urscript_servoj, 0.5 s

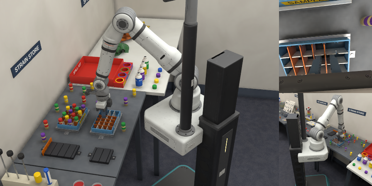R joints -39 40 122 0 17 3, 397 274 39, 0 0 -100, 59 -81 0, 20. Torso joints 532. Base. Camera -846 1051 1190, 63 -52 -57, -66 -75 -4
servoj([-0.6823, 0.6987, 2.1376, 0.0021, 0.3031, 0.0505])
rq_move(209)
set_torso([0.532])
set_base([0.000, 0.000, 0.0000])

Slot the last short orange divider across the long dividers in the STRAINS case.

servoj([-0.6862, 0.6347, 2.1425, 0.0016, 0.3622, 0.0463])
set_base([0.000, 0.000, 0.0001])
